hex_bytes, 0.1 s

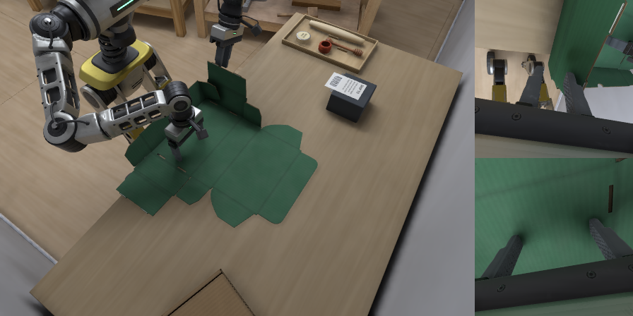R -147 782 549, 1 100 -1, -55 0 -83, 95. L -51 668 779, -21 92 -32, -50 -38 -78, 30. Base. Camera 1696, 0 84 54, 100 0 0

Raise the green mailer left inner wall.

80080080080080080020980E87281F83E7F9805BA3800800800
